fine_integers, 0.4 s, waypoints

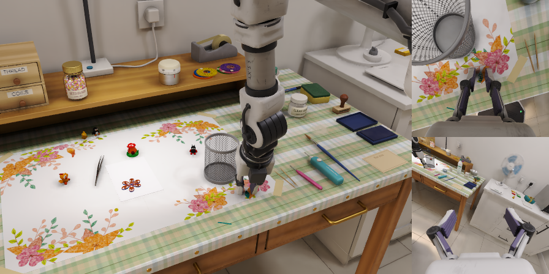R 617 -358 257, 50 85 -17, 83 -41 38, 96. L 473 512 19, 29 13 -95, 42 -91 0, 20. Camera -208 397 589, 80 26 -54, 32 -95 3
61680,-35829,25700,-16001,-14015,-17067,9600,47279,51201,1857,-29608,-6583,-4887,2016

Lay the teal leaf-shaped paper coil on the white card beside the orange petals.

61670,-35822,25671,-15997,-14021,-17074,9600,47235,51176,1740,-29621,-6590,-4868,1017
